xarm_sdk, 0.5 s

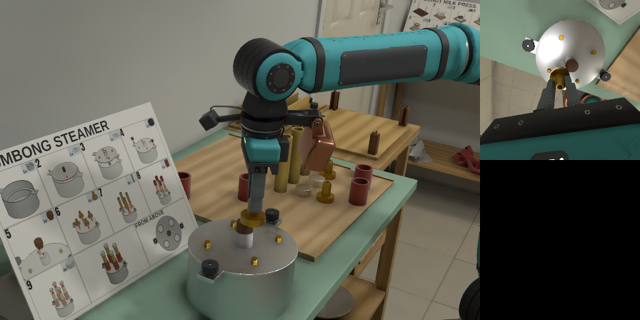R 431 561 1026, 1 -1 -100, 60 -80 1, 20. Camera -23 1442 1514, 45 -81 -39, -86 -51 7
arm.set_servo_cartesian([430.9, 560.5, 1025.8, 179.4, 0.0, 36.8])
arm.set_gripper_position(154)

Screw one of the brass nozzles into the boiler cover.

arm.set_servo_cartesian([409.0, 584.1, 979.7, 179.7, 0.1, 46.9])
arm.set_gripper_position(0)
